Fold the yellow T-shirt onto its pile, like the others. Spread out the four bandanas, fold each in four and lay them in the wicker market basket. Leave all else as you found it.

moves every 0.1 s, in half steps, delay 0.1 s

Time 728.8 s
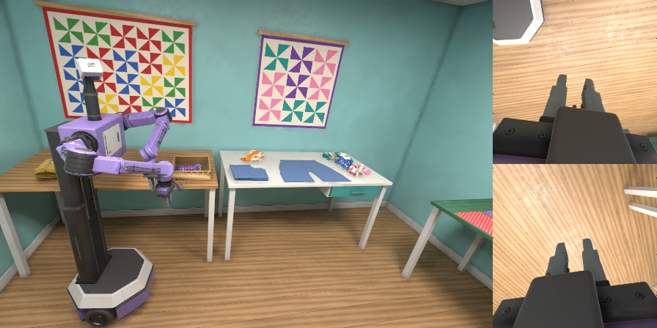C523 R416676513499599513514487598023e363593448 L389676548514599495598485487024e379588627

B536500495
B544499495
B550499496
B556499498
B562499500
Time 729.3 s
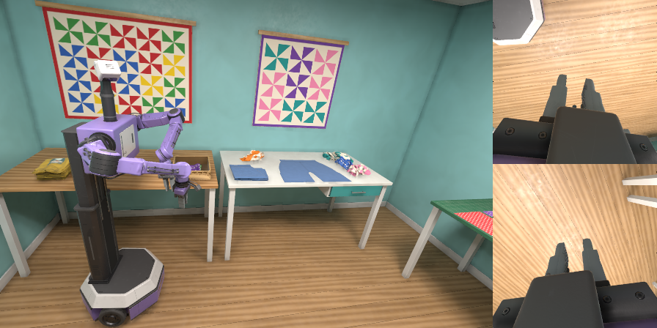C523 R439677515499599513513487598023e386593450 L413676549514599495598486487024e402588629

B567499500
B571499501
B573499502
B574499503
B574499504
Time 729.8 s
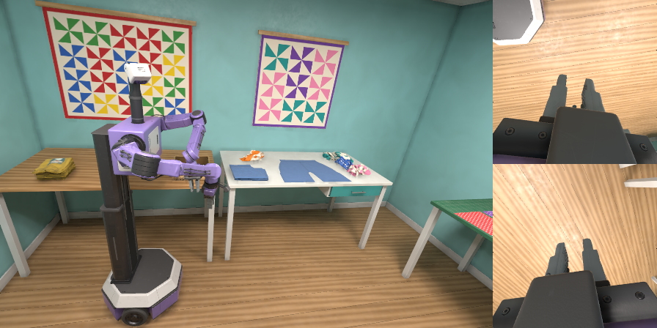C523 R473677518499599513513487598023e415593453 L446677552513599495598486487024e431588632

B574500505
B573500506
B570500504
B565500503
B560500503
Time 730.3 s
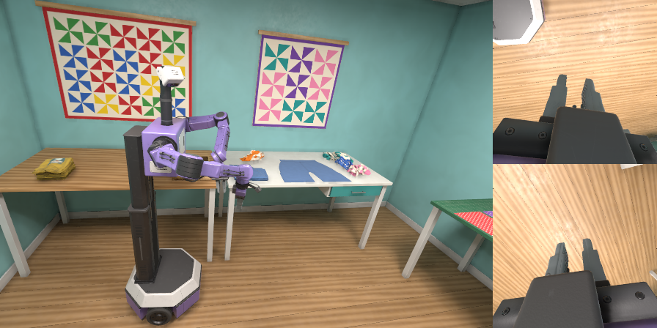C523 R511677523498599513512487598023e454593457 L484677557513599495598486488024e468588636

B555500503
B549500502
B541500502
B533500502
B525500502
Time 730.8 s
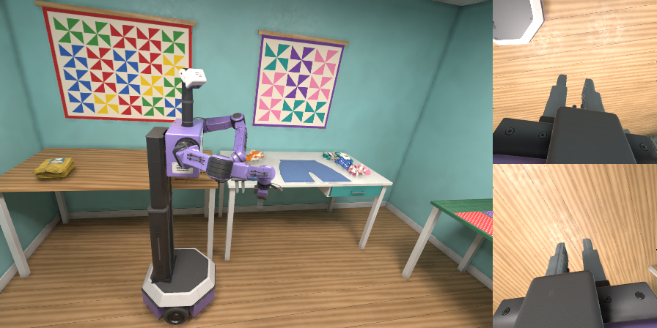C523 R537677526498599513511487599023e482593460 L509677560513599495598486489024e494588639

B517500501
B508500500
hold
B501500500
B502500501
